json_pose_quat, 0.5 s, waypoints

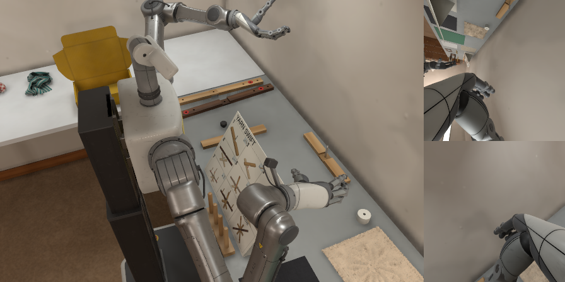R 424 -369 395, 53 73 -43, 81 -59 0, 104, tips 9 -10 133, 25 112 135, 7 113 135, -11 113 131. L 547 212 557, 82 -26 51, -7 84 54, 104, tips 9 10 133, 25 -112 135, 6 -113 135, -11 -113 131. Base. Camera 37 -913 1125, 15 71 -69, 96 -26 -6
{"right": {"position": [0.424, -0.369, 0.395], "rotation": [0.243, -0.754, -0.382, -0.476], "gripper": 0.104, "thumb": [0.009, -0.010, 0.133], "index": [0.025, 0.112, 0.135], "middle": [0.007, 0.113, 0.135], "ring": [-0.011, 0.113, 0.131]}, "left": {"position": [0.547, 0.212, 0.557], "rotation": [0.853, 0.237, 0.437, 0.161], "gripper": 0.104, "thumb": [0.009, 0.010, 0.133], "index": [0.025, -0.112, 0.135], "middle": [0.006, -0.113, 0.135], "ring": [-0.011, -0.113, 0.131]}, "base": [0.000, 0.000, 0.000]}

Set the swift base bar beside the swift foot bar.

{"right": {"position": [0.423, -0.369, 0.395]}, "left": {"position": [0.609, 0.347, 0.474], "rotation": [0.555, -0.350, 0.753, -0.052]}}
